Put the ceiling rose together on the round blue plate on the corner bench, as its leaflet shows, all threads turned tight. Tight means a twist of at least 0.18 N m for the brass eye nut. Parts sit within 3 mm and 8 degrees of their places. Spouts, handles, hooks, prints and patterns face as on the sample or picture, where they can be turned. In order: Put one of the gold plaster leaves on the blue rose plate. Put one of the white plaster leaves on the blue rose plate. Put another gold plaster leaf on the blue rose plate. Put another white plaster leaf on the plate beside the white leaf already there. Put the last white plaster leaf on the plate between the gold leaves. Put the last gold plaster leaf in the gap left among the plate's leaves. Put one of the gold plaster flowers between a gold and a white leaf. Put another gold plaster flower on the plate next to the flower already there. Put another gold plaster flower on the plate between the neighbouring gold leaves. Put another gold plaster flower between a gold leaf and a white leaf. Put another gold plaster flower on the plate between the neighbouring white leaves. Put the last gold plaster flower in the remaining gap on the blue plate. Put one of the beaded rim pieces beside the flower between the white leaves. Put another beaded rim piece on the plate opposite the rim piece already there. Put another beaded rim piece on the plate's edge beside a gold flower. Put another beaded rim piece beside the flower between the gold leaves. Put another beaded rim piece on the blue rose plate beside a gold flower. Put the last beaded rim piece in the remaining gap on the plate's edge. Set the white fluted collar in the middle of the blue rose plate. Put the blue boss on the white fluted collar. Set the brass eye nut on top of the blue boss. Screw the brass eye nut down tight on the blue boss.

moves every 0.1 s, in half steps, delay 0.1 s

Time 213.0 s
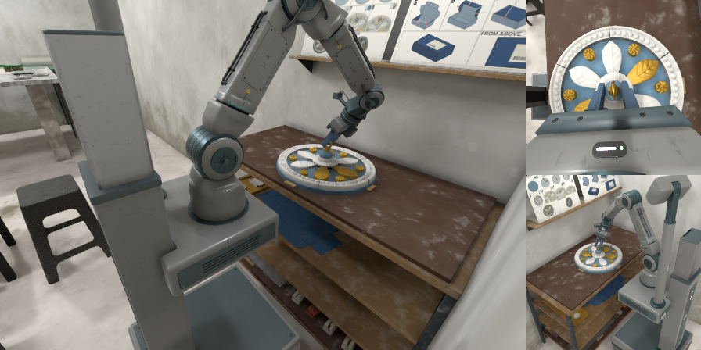C531 R561590464467585540576498565030e516486413

R502500496473500478500
R502500496472500476500
R503502498471500475500
R503504498472500476500
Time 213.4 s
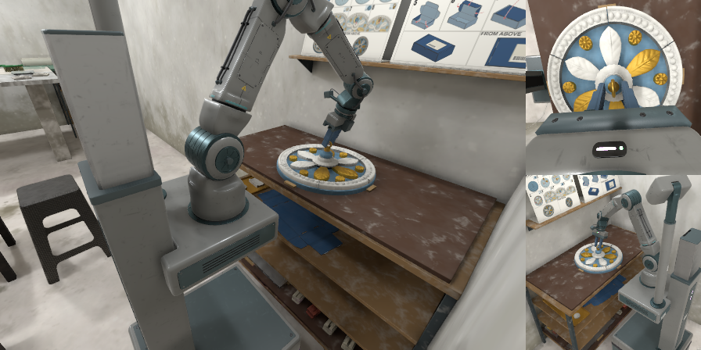C531 R561590463482595523576499565030e508484416

R503504498474500479500
R502502496479500483500
R500500497486500488500
R500500500492500493500
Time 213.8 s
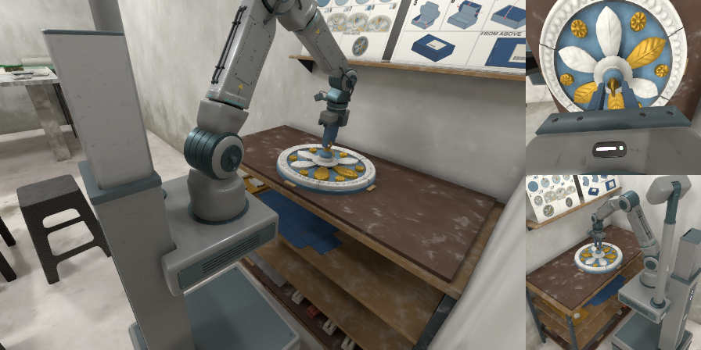C531 R562591462497600505576499565030e502483421

hold
hold
hold
R500500500500500500470
hold
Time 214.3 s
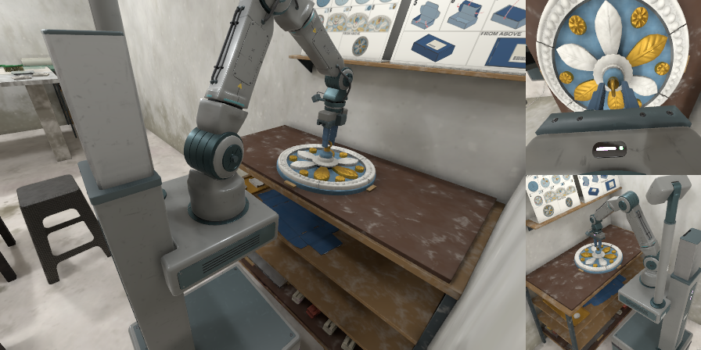C531 R562591462500600502576499565030e501483422

hold
hold
hold
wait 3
R500500500500526500508e491502512
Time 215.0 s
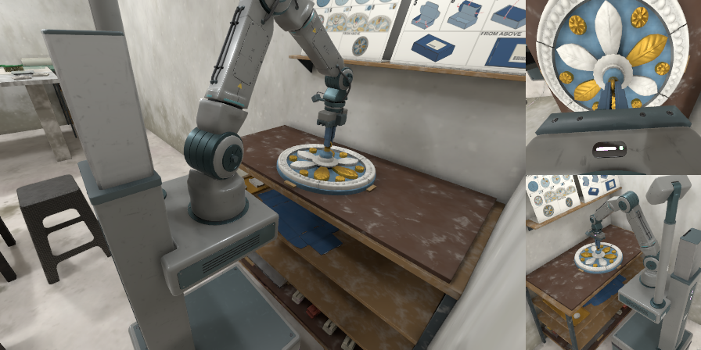C531 R562591462500600501576499565006e501483422

R500500500500556500500
R500502500500582500500
R500502500500598500500
R500502500500606500500
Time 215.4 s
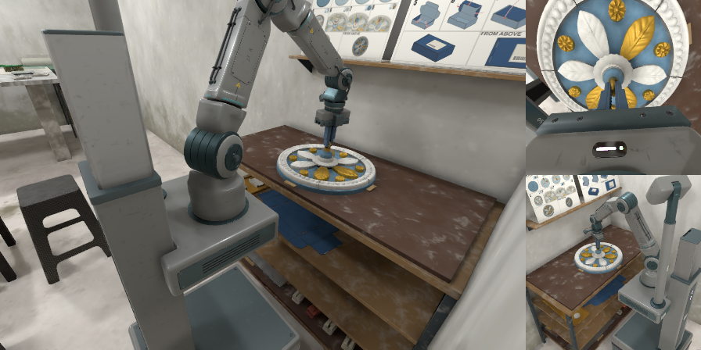C531 R562591462500600501597499524006e499483424

R500502500500608500500
R502504499500608500500
R502504499500608500500e482510529
R502504499500608500500
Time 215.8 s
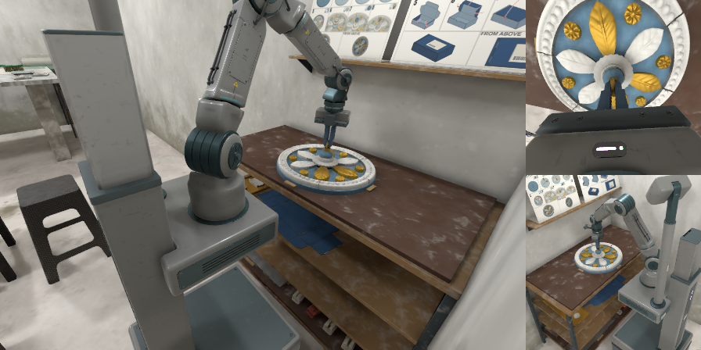C531 R562591462500600501585500447006e496484428

R502504499500610500500
R502504499500610500500
R502504499500608500500e480516533
R502504499500608500500
